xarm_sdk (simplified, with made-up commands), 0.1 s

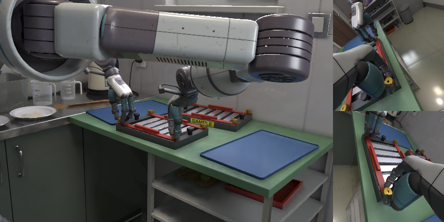R 569 -126 60, -1 0 -100, 58 82 0, 17, tips 22 40 153, 31 79 155, 6 75 153. L 542 159 60, 0 0 -100, -8 100 0, 18, tips 22 -38 153, 30 -77 155, 6 -76 154. Base. Camera -315 -945 477, 69 67 -27, 71 -71 2
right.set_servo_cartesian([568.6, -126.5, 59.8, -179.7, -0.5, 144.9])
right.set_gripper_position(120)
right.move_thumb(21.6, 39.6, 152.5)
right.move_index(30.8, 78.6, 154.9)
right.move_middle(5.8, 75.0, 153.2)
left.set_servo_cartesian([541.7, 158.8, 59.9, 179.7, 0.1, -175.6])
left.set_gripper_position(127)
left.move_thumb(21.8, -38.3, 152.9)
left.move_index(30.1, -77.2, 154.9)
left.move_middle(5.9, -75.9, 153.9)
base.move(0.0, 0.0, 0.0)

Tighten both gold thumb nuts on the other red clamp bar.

right.set_servo_cartesian([568.1, -126.1, 58.7, -179.6, 0.0, 128.7])
right.set_gripper_position(14)
right.move_thumb(25.6, 57.7, 147.5)
right.move_index(29.2, 63.0, 149.7)
right.move_middle(6.1, 71.5, 152.0)
left.set_servo_cartesian([541.6, 158.3, 59.7, 179.9, 0.0, -192.4])
left.set_gripper_position(17)
left.move_thumb(23.7, -54.0, 148.2)
left.move_index(29.5, -66.2, 151.7)
left.move_middle(5.9, -72.7, 152.6)
base.move(-0.1, 0.1, 0.0)
